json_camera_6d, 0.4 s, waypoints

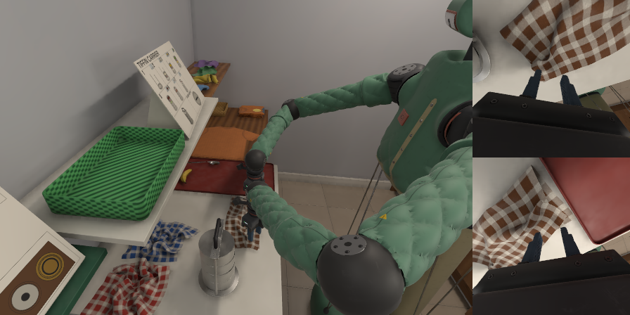R 76 185 1158, -2 84 54, 51 -46 73, 38. L 71 297 984, -2 84 55, 69 -39 62, 39. Base. Camera 827, 2 -84 -54
{"right": {"position": [0.076, 0.185, 1.158], "rotation": [-0.862, -0.286, 0.419, 0.507, -0.460, 0.729], "gripper": 0.038}, "left": {"position": [0.071, 0.297, 0.984], "rotation": [-0.728, -0.388, 0.566, 0.686, -0.388, 0.616], "gripper": 0.039}, "base": [0.000, 0.000, 0.000]}

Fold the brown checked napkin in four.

{"right": {"position": [0.078, 0.188, 1.151], "rotation": [-0.985, -0.110, 0.130, 0.169, -0.530, 0.831], "gripper": 0.041}, "left": {"position": [0.074, 0.292, 0.990], "rotation": [-0.904, -0.243, 0.351, 0.427, -0.487, 0.762], "gripper": 0.042}, "base": [0.000, 0.000, 0.000]}
